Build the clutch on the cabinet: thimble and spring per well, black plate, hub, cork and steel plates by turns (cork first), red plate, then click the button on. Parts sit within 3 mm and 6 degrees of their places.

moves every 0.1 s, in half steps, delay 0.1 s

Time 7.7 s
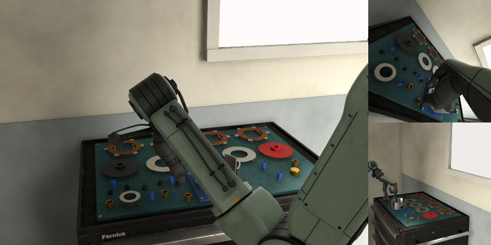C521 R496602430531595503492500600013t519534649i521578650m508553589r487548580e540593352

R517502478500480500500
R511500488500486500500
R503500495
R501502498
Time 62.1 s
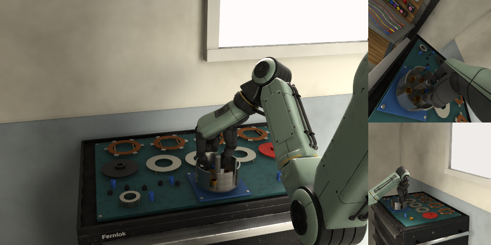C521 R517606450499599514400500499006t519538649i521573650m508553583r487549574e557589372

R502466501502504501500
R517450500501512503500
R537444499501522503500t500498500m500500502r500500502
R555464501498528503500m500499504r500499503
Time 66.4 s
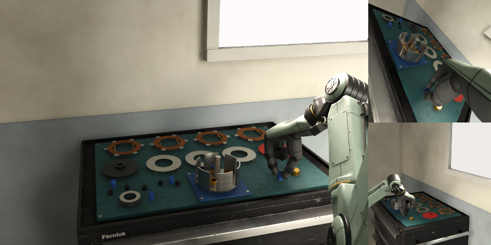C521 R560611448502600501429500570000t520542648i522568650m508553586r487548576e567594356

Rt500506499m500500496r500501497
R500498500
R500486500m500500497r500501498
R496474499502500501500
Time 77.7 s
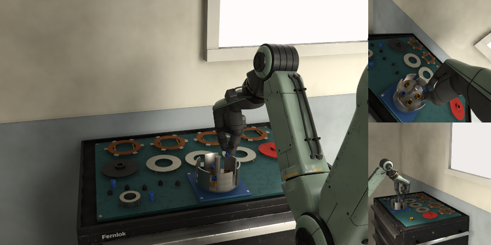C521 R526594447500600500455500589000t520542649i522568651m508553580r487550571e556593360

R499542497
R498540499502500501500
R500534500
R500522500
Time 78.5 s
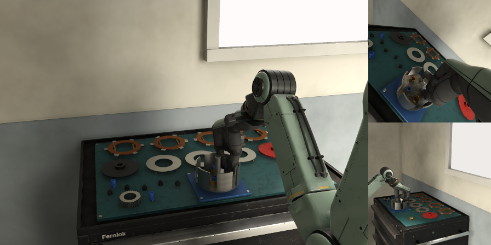C521 R525606447500600500455500589000t520542649i522569651m508553581r487550571e558595351

hold
Rt500499500i500501500
Rt500499500i500501500
Rt500497500i499503500
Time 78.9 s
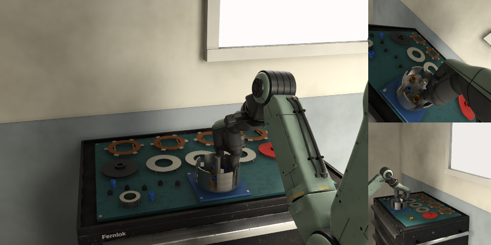C521 R525606447500600500455500589002t520540649i522570651m508553580r487550571e558595351

Rt500495500i499506500m500500502r500499502
Rt500497500i499505500m500498504r500499505
Rt500499500m500498505r500499506
Ri500501499m500498505r500500505
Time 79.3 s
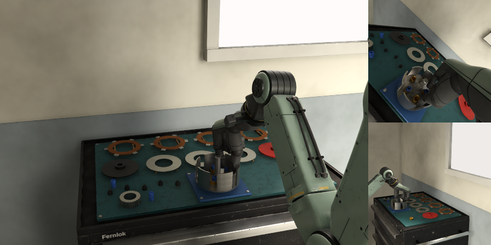C521 R525606447500600500455500589008t520536649i521575651m508552583r487548575e558595351

Ri500500499m500500503r500500503
Rt500501500m500500503r500500502
Rm500501502
hold
Rm500501501
hold
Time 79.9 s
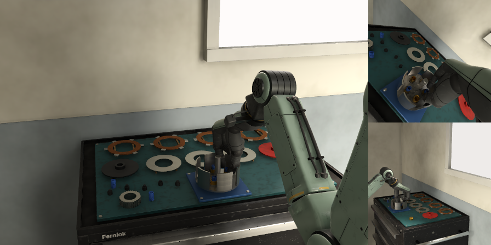C521 R525606447500600500455500589006t520538649i521574650m508552589r487548579e558595351

R500498500i499502501
R500484500
R498464499499502502500
R487442494501508503500i500499500
R474432485499516504500t500499500
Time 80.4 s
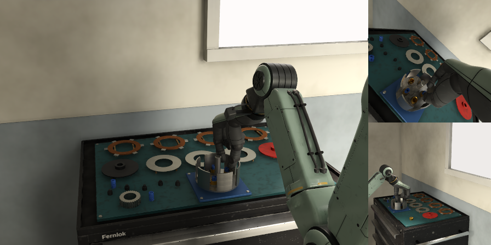C521 R525601447499600500456499590008t520537649i521576651m508552589r487548579e558595353

R461450476499524509500t500498500i500501500
R451480472498530511500
R448504469498532511500
R447514468500532510500
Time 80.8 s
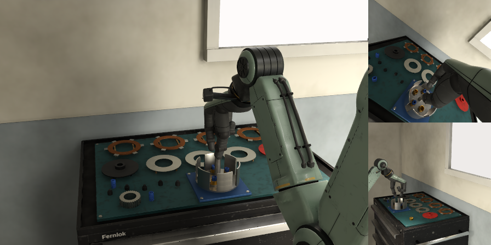C521 R516592441493600500475498597010t519536649i521576651m508552589r487548579e554594355

R447518468500532510500
R448520467499532512500
R448518469499532512500
R449520468499532512500
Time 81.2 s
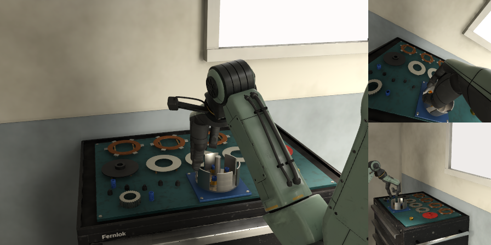C521 R504596434485599503500497600010t519536649i521577651m508552589r487548579e553595347

R448520469499532512500
R447520468499532512500
R449518468499530512500
R453516470498528511500
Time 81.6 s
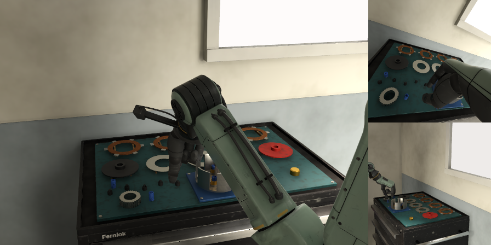C521 R492600427478597508524498597010t519536649i521577651m508552589r487548579e552596344

R466512479497522508500
R479506488499514504500
R489504495
hold
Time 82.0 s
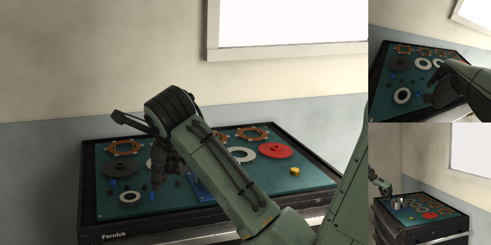C521 R485603423475596511538499592010t519536649i521577651m508552589r487548579e549595344

hold
hold
hold
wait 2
R488510504
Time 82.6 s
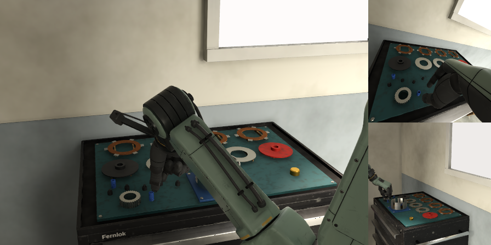C521 R485603423475596511538500592010t519536649i521577651m508552589r487548579e549595344

R476520508
R474532509
R481536506
R491528503
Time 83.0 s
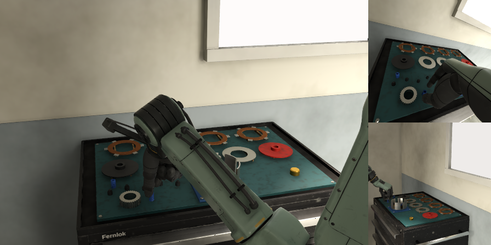C521 R480608425475596510538500592010t519536649i521577651m508552589r487548579e548595344

R499518502
hold
hold
hold
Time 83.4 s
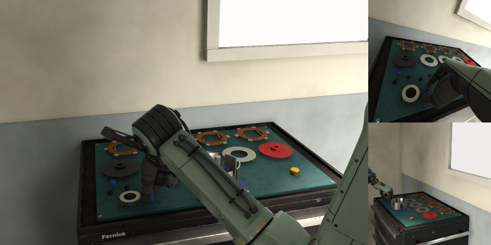C521 R479611425475596511538500592010t519536649i521577651m508552589r487548579e549595344

Rt500505500i501494500
R501500498t500506500i501493500
Rt500506500i501492500
Rt500506500i501492500
Rt500505500i501492500
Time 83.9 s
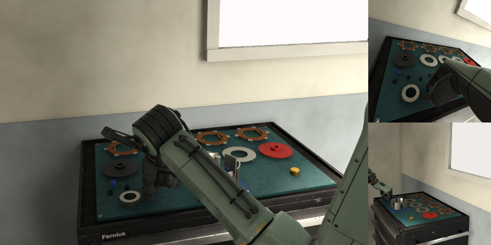C521 R480611425475596511538500592001t520541649i522570651m508552589r487548579e549595344

Rt500503499i500495498
Rt501506498i501493497m500500497r500500497
Ri501495497m500499496r500500496
Ri501497498
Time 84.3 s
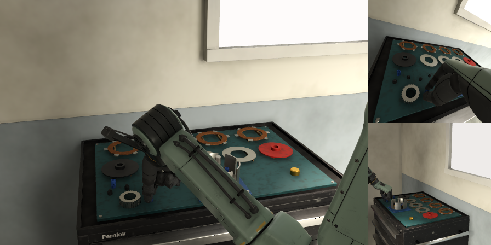C521 R480611425475596511538500592000t519539650i522565651m508552588r487548578e549595344

Rm500500496r500500497
Rt501506498m500500496r500500497
hold
Rm500501497r500501498
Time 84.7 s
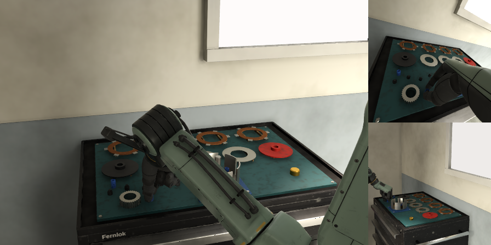C521 R480612425475596511538500592000t520542649i522568651m508552583r487548573e549595344

R500492500
R500480500
R515470506500504500500r500501499
R544464513500508500500
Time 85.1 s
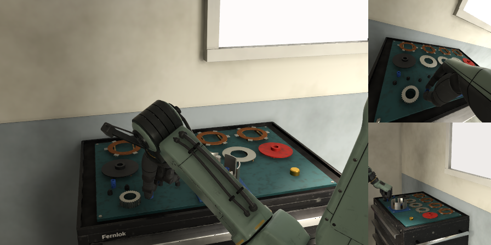C521 R480609425475596511538500592000t520542649i522568651m508553581r487549572e548595344

R570460518501512498500
R586456523501516498500
R594454525499518497500
R594454525501518496500
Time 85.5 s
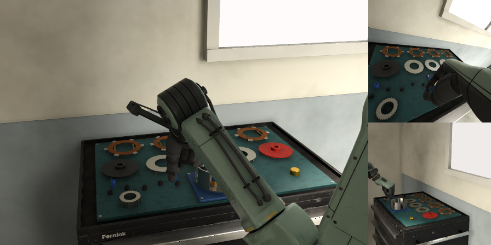C521 R496599430476596514548499588000t520542649i522568651m508553580r487550571e550595345

R593452527502518494500
R593452527501518496500
R585468524498518496500
R570494521493516495500
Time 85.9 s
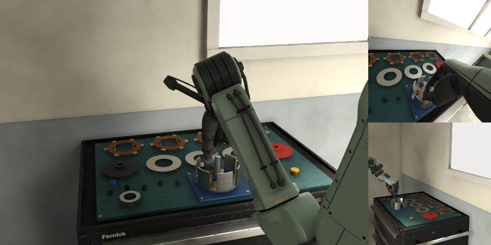C521 R517589435480597516559498581000t520542649i522568651m508553580r487550571e551595348

R546514514491512496500
R520524506491508496500
R505520503494504498500
R499512502
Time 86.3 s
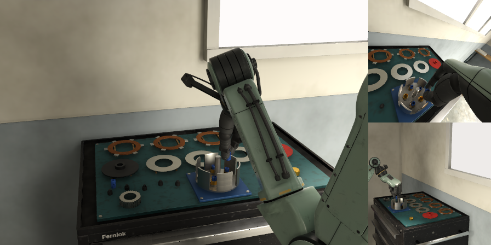C521 R525592438483598511565502576000t520542649i522568651m508553580r487550571e551595351

hold
hold
hold
R500502500
hold
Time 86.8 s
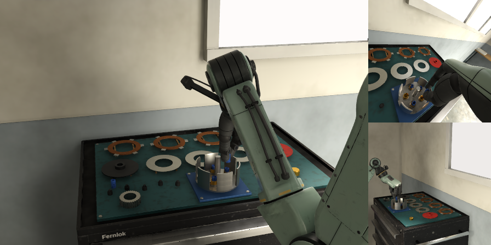C521 R525593438483598511565502576000t520542649i522568651m508553580r487550571e551595351

hold
hold
R500514500498502499500
R500530500497502498500
R500538500
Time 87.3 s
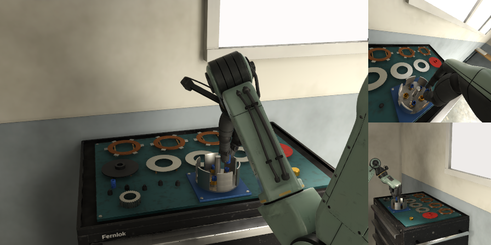C521 R525595438484598511566503576000t520542649i522568651m508553580r487550571e552595350

R500538500
R500532500
R500522500
R500516500
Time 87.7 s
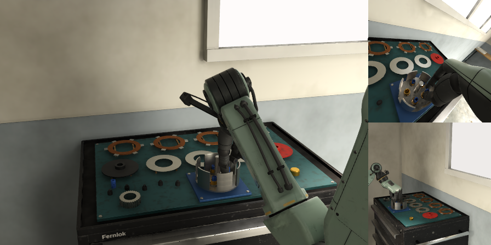C521 R525603438484598510566503575000t520542649i522568651m508553580r487550571e554596346

R500514500t501504499i500496499
Rt500502500i500499500
Rt500499500i500501500
hold
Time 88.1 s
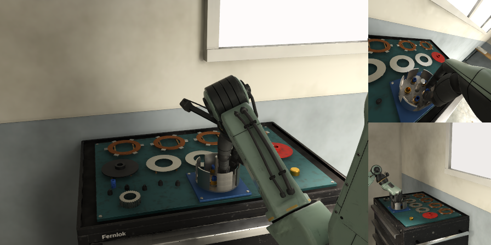C521 R525606438484598510566503575000t520541649i522568651m508553580r487550571e555596345

Rt500499500i500501500
Rt500499500i500501500
Rt500497500i500503500
Rt500495500i499506500m500500502r500499502
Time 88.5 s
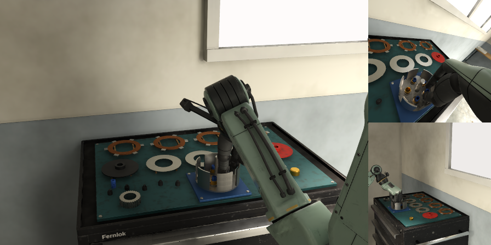C521 R525605438484598510566503575002t519540649i522570651m508553580r487550571e555596345

Rt500497500m500501504r500499505
Ri499503500m500502504r500499506
R501502498t499498500i499502500m500501504r500499505
Rr500499504
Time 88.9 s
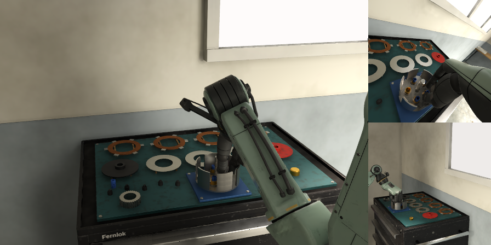C521 R525605438484598510566503575007t520537649i521573651m508554584r487549576e555596345

Ri499502499m500500502
Ri499503499m500500502
Rt499497500
Ri499505501m500499501
Rt499499500m500498502
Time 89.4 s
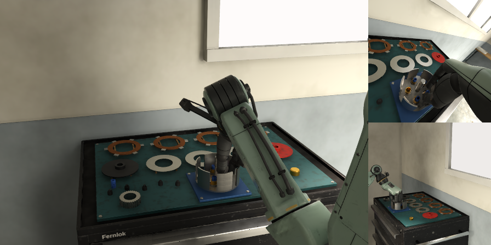C521 R525605438484598510566503575007t520538648i521572649m508554588r487548580e555596345

R503498499t499502500i499502501
R503484499t500507499i501497499m500499499r500501498
R498464499504498501500t500511498i501493498m500499496r500500496
R483440500507490500500t500498501i500502501m499500500r500500501
R461430500507482497500t500492501i499507502r500500502
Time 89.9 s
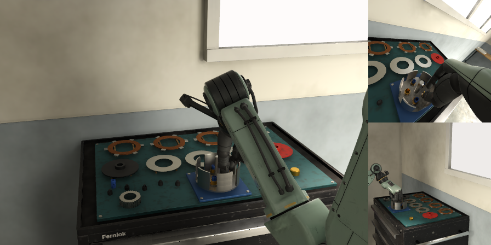C521 R525602438484598511565502576000t520543648i522570648m508552588r487549578e554596346

R436452502503474495500
R416482503500468493500t500495500m500500501
R407504505497466493500
R405514505497466493500
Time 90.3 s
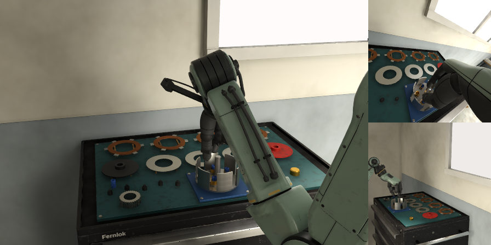C521 R512591438486598511550497587009t520536648i521576650m507552589r487549580e548594353

R405518505497466493500
R406518503497466493500
R405518505497466493500
R405518505497466493500
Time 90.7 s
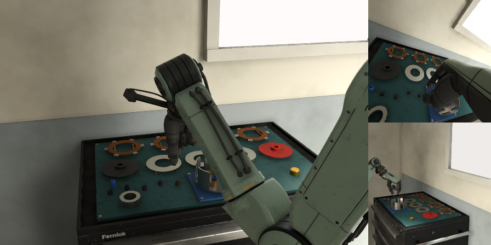C521 R491595439490599506526497596010t520536648i521576650m508552589r487549580e540592356

R405518505496466495500
R406518503498466496500
R413516504499468494500
R423516503498472496500
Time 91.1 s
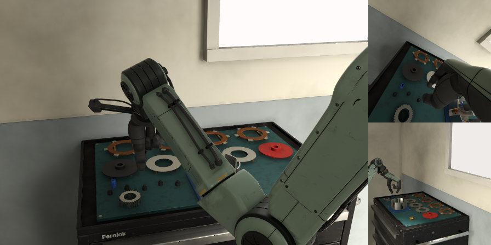C521 R471599440495600501501499600010t520535648i521576650m508552589r487549580e532589361

R446512502498480499500
R470506501500488500500
R487502501500494500500
hold
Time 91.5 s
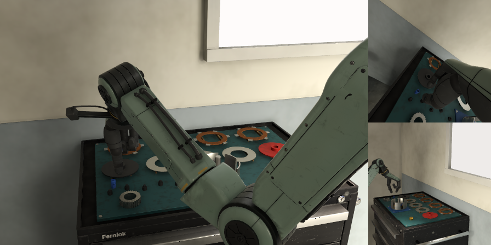C521 R458601440499600500485500599010t520535648i521576650m508552589r487549580e526586363

R499502502
hold
R500500500
hold
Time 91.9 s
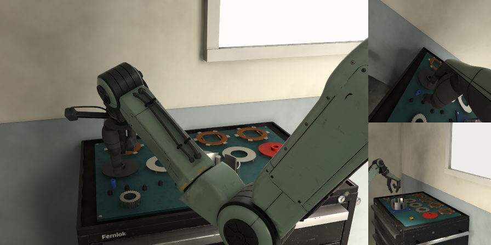C521 R457601440498600500484500599010t520535648i521576650m508552589r487549580e526586364

hold
R493514500
R485528497
R485538497
R489540498
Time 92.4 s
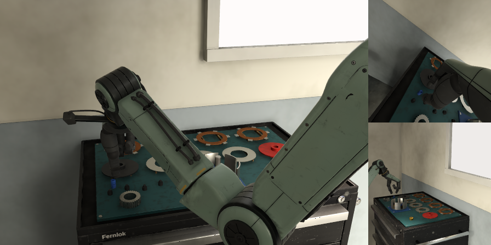C521 R456604440498600499484500599010t520535648i521576650m508552589r487549580e526586363

R496532499
R498518499
R500508500
hold
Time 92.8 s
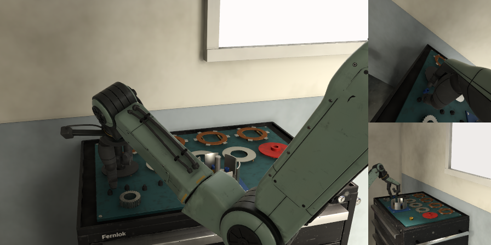C521 R454611440498600500484500599010t520535648i521576650m508552589r487549580e527587362

hold
Rt500501500i500497500
Rt499504500i500494500
hold
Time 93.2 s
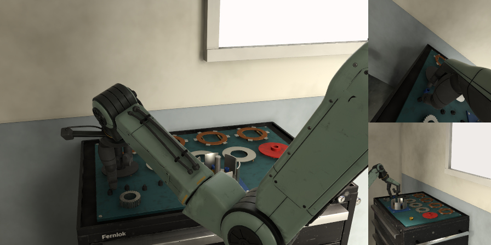C521 R454611440498600500484500599009t520536648i521575651m508552589r487549580e527587361

Rt500504501i501494500
Rt500504500i501494500
Rt500504500i501494500
Rt500501500
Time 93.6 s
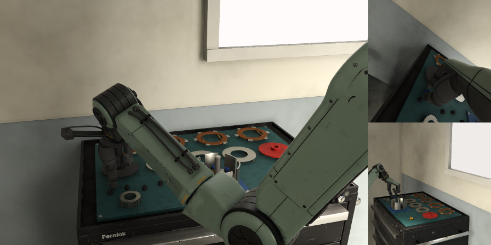C521 R454611440498600500484500599001t519540649i522568651m508552589r487549580e527587361

Rt501505499i501495498m500500499r500500499
Rt501507498i501495497m500500496r500500496
Rt501509498i501494498
Rm500500496r500500496
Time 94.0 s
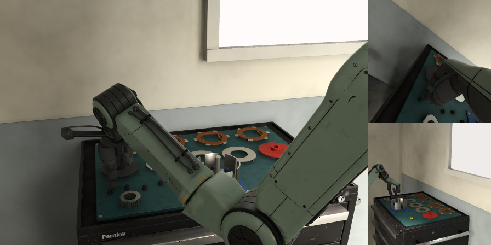C521 R454611440498600500484500599000t519541649i522567650m508552587r487549577e527587361

Ri501493498m500500496r500500497
Ri501492498r500500497
R500498500m500500497r500501497
R500488500
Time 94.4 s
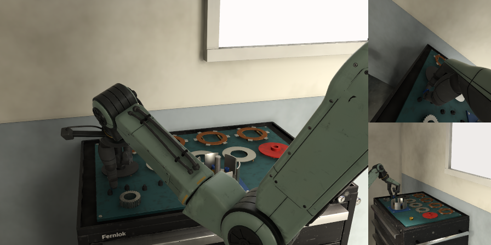C521 R454611440498600500484500599000t519542649i522567651m508552583r487549573e527587361

R504478501m500501498
R526472501500502500500
R551472503500506500500
R576470506500510500500
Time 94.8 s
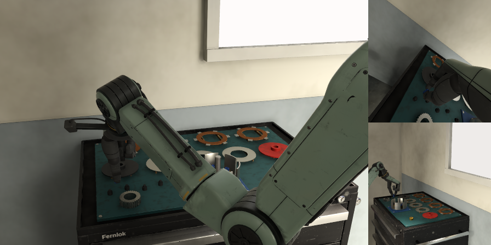C521 R458607440498600500485500599000t519542649i522567651m508553580r487550572e528587362

R592468507500512500500
R598468506500512500500
R599468507498514499500
R599470507498514499500
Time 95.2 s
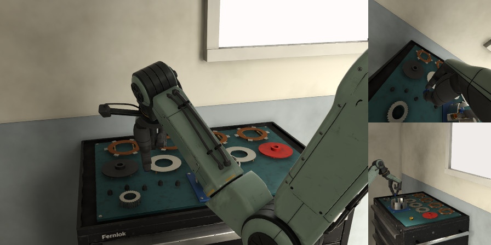C521 R478600441497600500494500600000t519542649i522567651m508553580r487550572e535590360

R596468508499512497500
R598468506499512497500
R595470507498514499500
R583480506498512499500
